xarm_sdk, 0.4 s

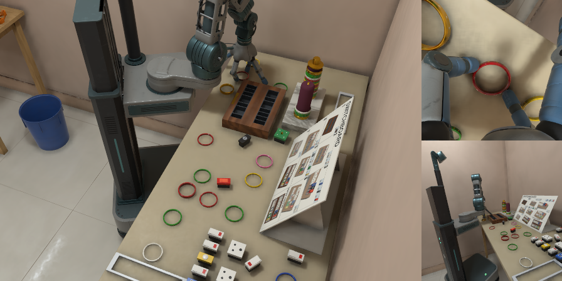R 384 101 17, 0 0 -100, 71 71 0, 56, tips 0 -38 157, 115 0 146, 0 38 157, -117 0 144. Base. Camera 83 -1279 1134, 8 67 -74, 99 -12 0
arm.set_servo_cartesian([384.1, 101.1, 17.0, -179.8, 0.2, 135.0])
arm.set_gripper_position(298)
arm.move_thumb(0.0, -37.8, 157.1)
arm.move_index(114.7, 0.0, 145.8)
arm.move_middle(0.0, 37.5, 156.8)
arm.move_ring(-117.2, 0.0, 144.2)
base.move(0.0, 0.0, 0.0)

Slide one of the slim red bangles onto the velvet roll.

arm.set_servo_cartesian([384.1, 100.5, 29.7, -179.9, 0.1, 135.1])
arm.set_gripper_position(214)
arm.move_thumb(0.0, -34.9, 156.9)
arm.move_index(114.5, 0.0, 146.0)
arm.move_middle(0.0, 34.0, 156.5)
arm.move_ring(-118.4, 0.0, 143.0)
